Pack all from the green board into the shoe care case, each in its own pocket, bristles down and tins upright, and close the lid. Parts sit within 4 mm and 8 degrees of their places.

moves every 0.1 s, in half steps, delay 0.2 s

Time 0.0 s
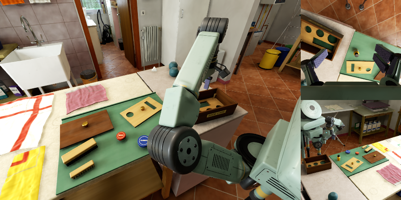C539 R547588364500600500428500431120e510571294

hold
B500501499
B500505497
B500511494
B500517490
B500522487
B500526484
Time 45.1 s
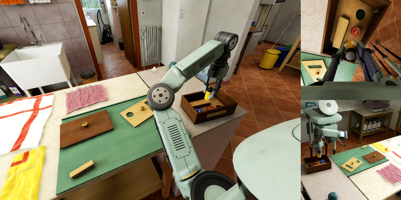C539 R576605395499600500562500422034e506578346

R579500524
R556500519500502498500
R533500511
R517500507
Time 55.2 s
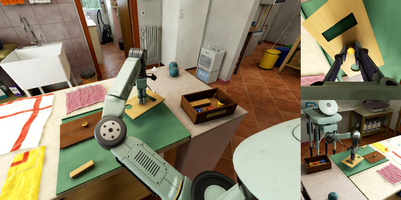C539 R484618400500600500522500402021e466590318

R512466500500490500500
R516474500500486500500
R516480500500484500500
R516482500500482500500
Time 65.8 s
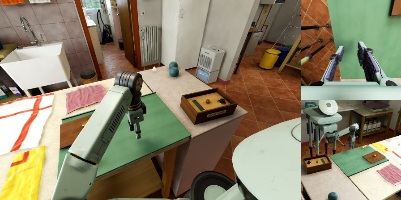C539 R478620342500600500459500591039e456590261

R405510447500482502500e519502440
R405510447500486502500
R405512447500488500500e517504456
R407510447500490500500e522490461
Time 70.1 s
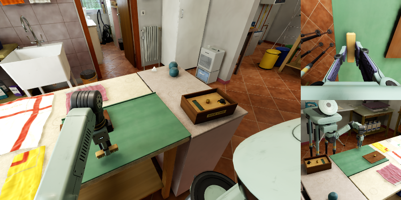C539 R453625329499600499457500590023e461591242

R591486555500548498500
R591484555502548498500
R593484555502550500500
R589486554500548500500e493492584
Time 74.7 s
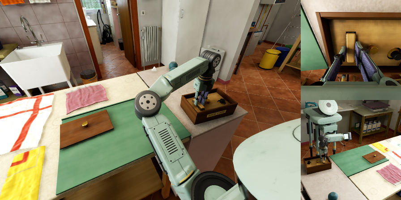C539 R564624397500600500596500529023e494584343

hold
R500502500
hold
hold
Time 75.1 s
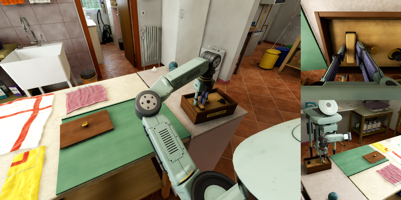C539 R564625397499600500596500529032e494584343

R500490500
R500472500
R496460499
R490460496
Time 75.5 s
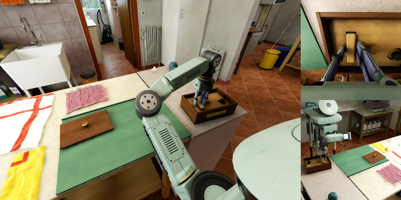C539 R564623397499600500596501529032e494583343

R480466497
R474474496
R466482495500500500513
R458490494
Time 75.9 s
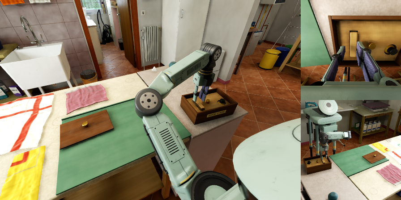C539 R561615396499600500596500529032e495580341

R445498489
R423504486
R405506483
R398508482500502500500
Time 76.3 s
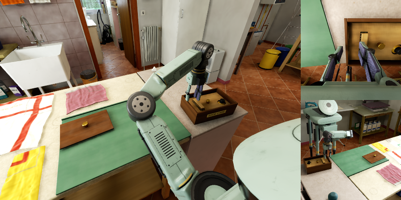C539 R548614394500600501596500529045e486580334

R394508481
R390508481498502500500e439530450
R390508481498502500500
R391508483500502502500
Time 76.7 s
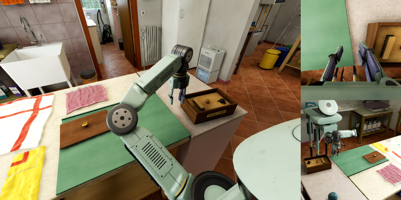C539 R527615390500600501596500528045e475583325

R389508483500504502500
R394506481
R394508481e470506443
R392508481500502502500e479492440
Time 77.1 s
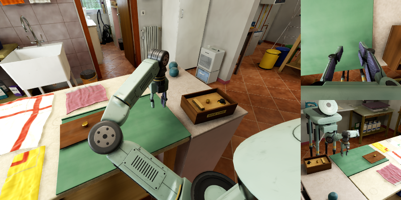C539 R503617386500600501597500526045e464589313

R392506481e482498449
R392506481500502500500
R390508481500504500500
R392508481e489502464
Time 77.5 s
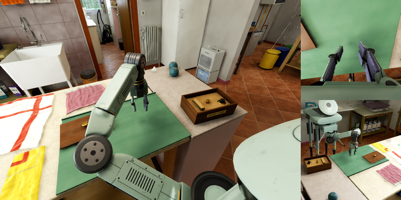C539 R479618381500600501597500525045e458590301

R393508483500502502500e497488465
R392508481500502502500e496496475
R394506481e494506485
R391508483500502502500
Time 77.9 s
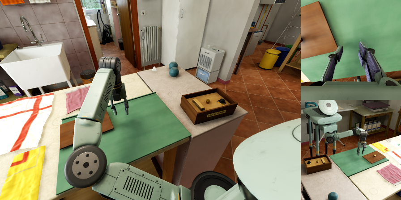C539 R455620377500600500597500522045e456591293

R394508481
R392508481
R399508484
R409506488500502502500
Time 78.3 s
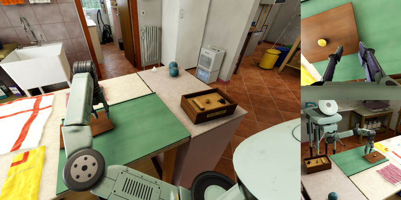C539 R431622372500600500598500521045e454593291

R429504489
R452504495
R472502498
R486500500
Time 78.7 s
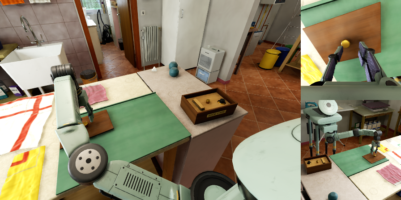C539 R413623368501600500598499520045e455594295

R494500501
hold
hold
R500500500
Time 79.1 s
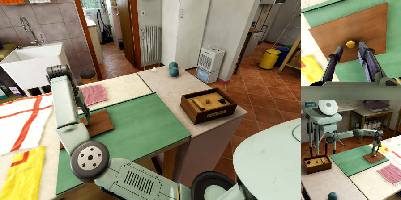C539 R410623368500600500598500520045e455594297

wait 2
R499518504500498500500
R499534506500496498500
R499544504
R500540502500500500478
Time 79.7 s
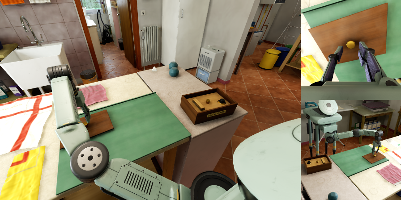C539 R410624369500600500598500521045e455595297

R500528500
R500516498
hold
hold
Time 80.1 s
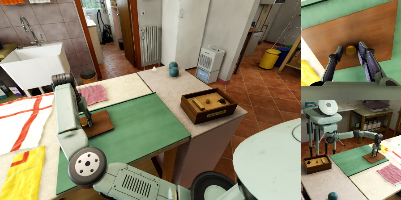C539 R410633369500600500598500522041e453599295

hold
hold
R500500502500500500492
hold
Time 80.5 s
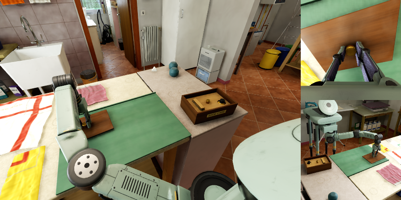C539 R410634369500600500598500522028e453600294

hold
R500500500
hold
hold
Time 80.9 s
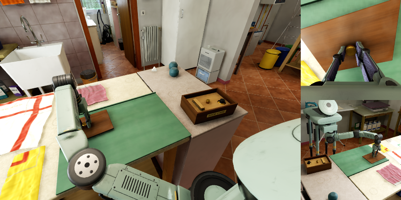C539 R410634369500600500598500522028e453600295

R502486500
R506472501
R520468503
R536470506
R559476509
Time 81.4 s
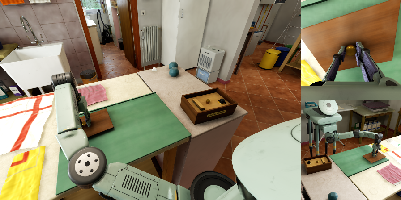C539 R410631369500600500598500522028e453598295

R581480513
R595482517
R602480518500502498500
R606478519500504498500
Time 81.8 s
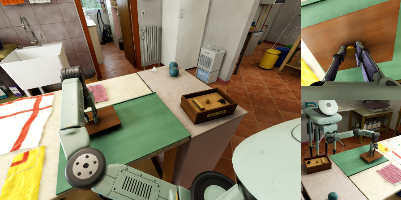C539 R423626371500600500598500522028e454595292

R606478519500504498500
R604480518500504498500
R606480519500506500500
R608478519500506500500
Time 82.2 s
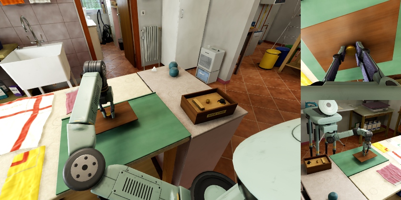C539 R448621376500600500598500520028e455591292

R608478519500504498500
R604478520500504498500
R606480521500506498500
R606480519
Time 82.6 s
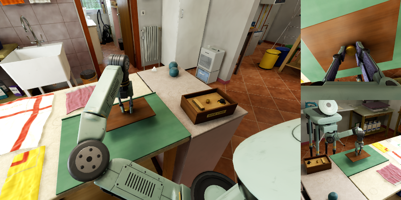C539 R468618380499600500599500516028e458588296

R604480518500504500500
R604478518500506500500e529484549
R602478518500506500500e533484550
R604480518500504498500
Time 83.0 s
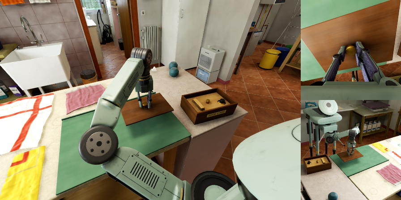C539 R492614384500600500599500513028e463583304

R606480519500504498500
R602480518500506500500
R604478518500506500500e546500566
R602480518e548506566
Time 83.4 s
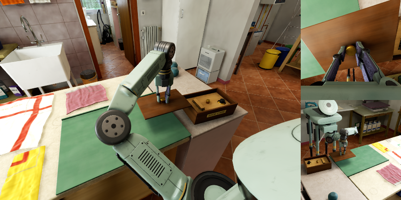C539 R515609389500600500600500509028e471579316

R604482520500504498500
R604480518
R603478516502504500500
R591482516e563504550
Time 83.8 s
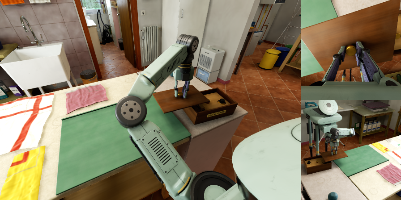C539 R538605393500600500600500506028e484577330

R577486514e555516549
R559496511
R547502507
R536512506
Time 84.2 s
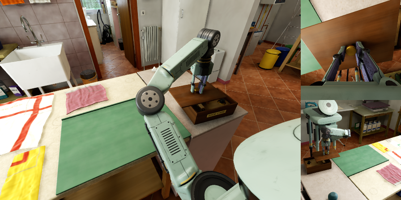C539 R558601397499600500600501504028e498577341

R526522504
R514526502
R508524501
R502518500
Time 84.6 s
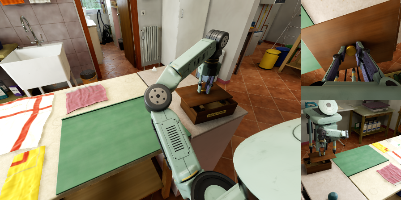C539 R567605399500600500600500504028e503578345

R500510500
hold
hold
hold
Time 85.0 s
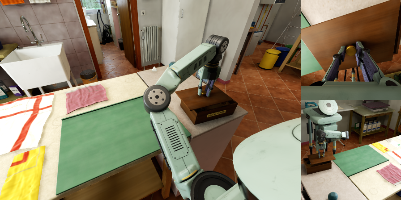C539 R568609399500600500600500504028e502579345

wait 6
R516502502
R534506505
R545508509500502500500
R547508509
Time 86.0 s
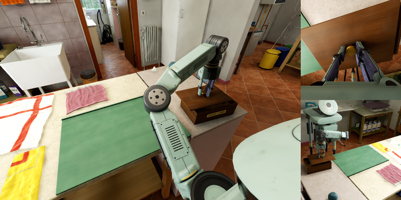C539 R569609399500600500600500504028e503579345

R533514507
R518520503500500498500
R506520501
R500518500
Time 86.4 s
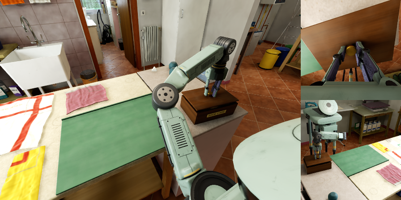C539 R578612401500600500600500503028e510580349

R498514500
R500510500
hold
hold
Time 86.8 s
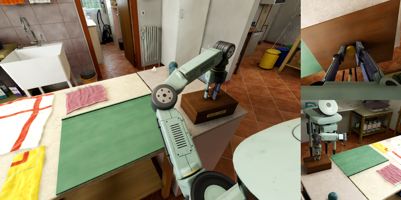C539 R579616401500600500600500503028e509582350

R500508500500500500510
hold
hold
hold
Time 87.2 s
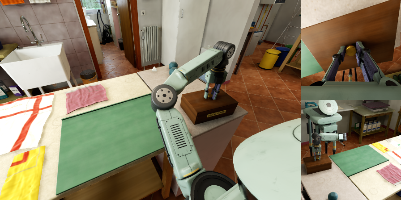C539 R579616401500600500600500503032e509582350

R500490500
R500476500
R502462498
R505454497
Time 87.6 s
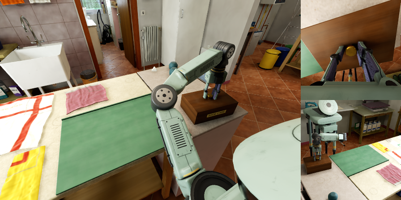C539 R578615401500600500600500503038e509582350

R507456491500500500540
R514460486500500500540
R521462479500500500540
R527464472500500500537
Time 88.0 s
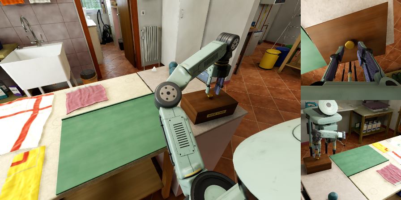C539 R580605399501600500600499503043e513577348

R529468470
R529470472e522492501
R521478479e517500505
R514488486e514502504
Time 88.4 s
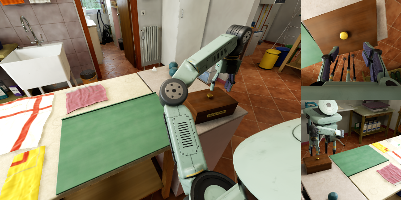C539 R586598394501600500600499503072e517574347

R507494493
R503496496
hold
hold
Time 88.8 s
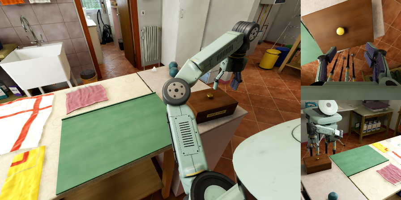C539 R588595391501600500600499503080e520574348

hold
hold
hold
hold
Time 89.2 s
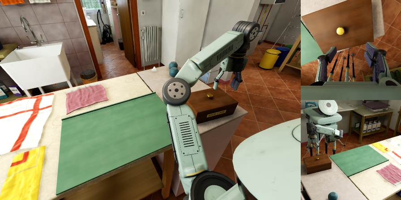C539 R588595391501600500600499503080e520574347

hold
hold
hold
hold
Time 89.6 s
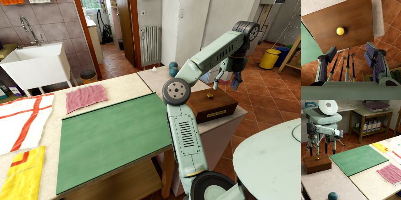C539 R588595391501600500600499503080e520574347

done
